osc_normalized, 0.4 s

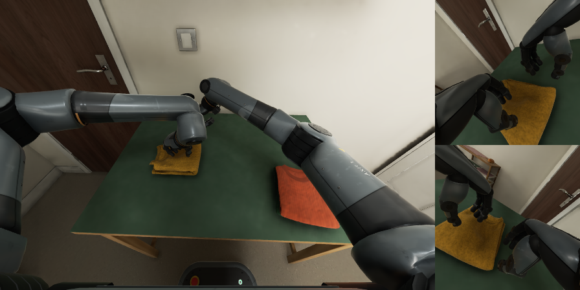R 636 104 90, -10 5 -99, 10 99 4, 35, tips 17 21 124, 26 72 125, 6 73 125, -15 73 121. L 520 141 87, 12 -3 -99, -53 -85 -3, 35, tips 17 -21 124, 26 -72 125, 6 -73 124, -15 -73 121. Base. Head 0 46. Camera 131 0 525, 70 0 -72, 0 -100 0

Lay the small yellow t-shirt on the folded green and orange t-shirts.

[-0.048, -0.031, -0.059, 0.001, 0.019, 0.136, 0.27, 0.000, 0.000, 0.000, 0.000, 0.000, 0.000, 0.000, 0.000, 0.000, 0.000, 0.000, 0.000, -0.072, -0.090, -0.053, 0.000, -0.015, 0.144, 0.26, 0.000, 0.000, 0.000, 0.000, 0.000, 0.000, 0.000, 0.000, 0.000, 0.000, 0.000, 0.000, 0.000, 0.000, 0.000, 0.000, 0.000]
